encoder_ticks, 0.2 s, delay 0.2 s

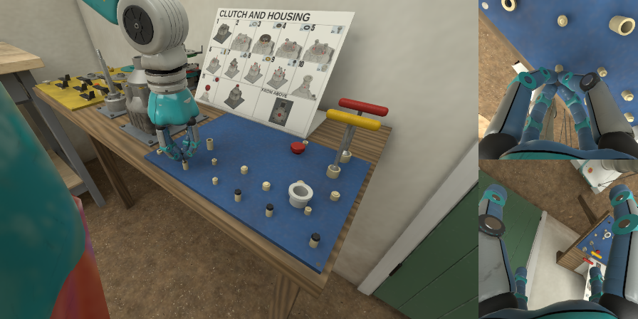R joints 121 70 -78 96 127 -109 -32, 383 -249 1301, 0 0 -100, 0 100 0, 126, tips 0 -73 123, 72 0 123, 0 72 123, -72 0 123. L joints 59 90 -94 132 -113 56 81, 282 387 850, 1 1 -100, 94 35 1, 6, tips 0 9 124, 10 0 123, 0 -10 124, -10 0 123. Torso joints 482. Base. Head 47 37. Camera 135 64 1089, 54 58 -61, 73 -68 0
3428,2847,1166,3136,3488,806,1680,126,0,-73,123,72,0,123,0,72,123,-72,0,123,2720,3075,977,3547,764,2689,2971,6,0,9,124,10,0,123,0,-10,124,-10,0,123,482,0,0,2048,2585,2474

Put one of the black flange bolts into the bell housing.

3428,2847,1166,3136,3488,806,1680,126,0,-73,123,72,0,123,0,72,123,-72,0,123,2753,3216,1001,3527,914,2686,2739,0,0,2,120,0,0,119,0,1,119,-2,0,119,482,0,0,2048,2584,2473
